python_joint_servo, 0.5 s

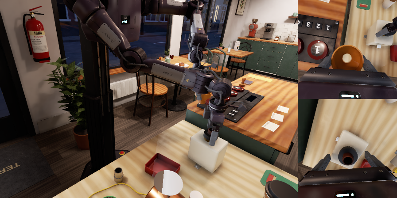R joints 40 -11 -10 42 11 -82 167, 625 -85 148, 0 0 -100, 29 -96 0, 110. L joints 90 36 -120 101 -45 -24 139, 525 131 219, 38 -8 -92, -19 -98 0, 84. Torso joints 937. Base. Camera 680 -749 595, -43 79 -44, 86 50 5
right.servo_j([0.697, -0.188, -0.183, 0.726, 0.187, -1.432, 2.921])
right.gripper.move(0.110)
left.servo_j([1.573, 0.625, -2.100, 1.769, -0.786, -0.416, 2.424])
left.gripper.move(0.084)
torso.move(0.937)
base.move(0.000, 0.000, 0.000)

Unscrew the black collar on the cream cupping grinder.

right.servo_j([0.700, -0.188, -0.183, 0.722, 0.187, -1.434, 2.921])
right.gripper.move(0.070)
left.servo_j([1.573, 0.623, -2.099, 1.768, -0.787, -0.416, 2.425])
left.gripper.move(0.078)
